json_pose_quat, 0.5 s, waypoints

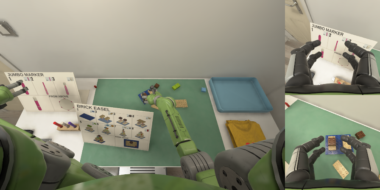R 547 -32 99, 65 37 -67, 50 -87 1, 42, tips 18 -29 147, 18 29 147, -18 29 147, -18 -29 147. L 433 624 356, 77 28 -57, 34 -94 0, 62, tips 18 39 147, 18 -39 147, -18 -39 147, -18 39 147. Base. Head 0 60. Camera 95 5 873, 50 0 -87, 0 -100 0
{"right": {"position": [0.547, -0.032, 0.099], "rotation": [0.103, -0.882, -0.237, -0.394], "gripper": 0.042, "thumb": [0.018, -0.029, 0.147], "index": [0.018, 0.029, 0.147], "middle": [-0.018, 0.029, 0.147], "ring": [-0.018, -0.029, 0.147]}, "left": {"position": [0.433, 0.624, 0.356], "rotation": [0.079, -0.873, -0.153, -0.455], "gripper": 0.062, "thumb": [0.018, 0.039, 0.147], "index": [0.018, -0.039, 0.147], "middle": [-0.018, -0.039, 0.147], "ring": [-0.018, 0.039, 0.147]}, "base": [0.000, 0.000, 0.000], "head": [0.001, 1.047]}

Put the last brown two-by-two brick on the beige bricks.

{"right": {"position": [0.552, -0.037, 0.095], "rotation": [0.101, -0.884, -0.235, -0.392], "thumb": [0.018, -0.029, 0.146], "index": [0.018, 0.029, 0.146], "ring": [-0.018, -0.030, 0.147]}, "left": {"position": [0.440, 0.616, 0.357], "rotation": [0.082, -0.873, -0.151, -0.456], "gripper": 0.063, "thumb": [0.018, 0.040, 0.147]}, "base": [0.054, -0.045, 0.005], "head": [0.006, 1.049]}
